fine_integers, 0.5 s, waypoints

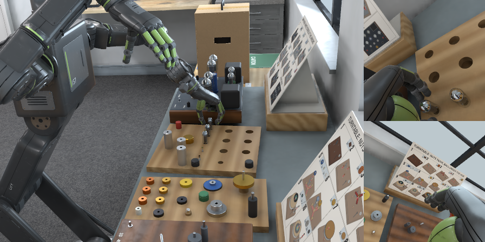R 422 -338 453, 0 0 -100, 97 -26 0, 96, tips 15 -12 123, 21 106 124, 4 106 125, -13 107 122, -28 104 102. L 500 180 53, 1 -1 -100, -99 -14 -1, 34, tips 15 -22 125, 23 -71 125, 6 -71 126, -10 -40 66, -22 -39 60. Base. Camera 650 -1253 735, -16 89 -42, 99 14 -7
42195,-33797,45259,-24909,-19115,36,9600,1496,-1203,12307,2111,10564,12424,395,10633,12533,-1254,10668,12163,-2815,10436,10223,49963,17958,5261,23701,-20602,229,3366,1492,-2242,12471,2341,-7111,12546,639,-7104,12552,-1001,-4019,6644,-2155,-3918,5964,0,0,0

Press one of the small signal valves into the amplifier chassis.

42179,-33739,45307,-24911,-19101,69,9600,1492,-1200,12307,2112,10562,12425,393,10631,12533,-1256,10666,12164,-2816,10434,10224,49891,17933,5333,23610,-20698,255,1235,1508,-3389,12466,2343,-6041,12544,638,-6025,12546,-1007,-4057,6629,-2084,-3949,5916,28,-10,5
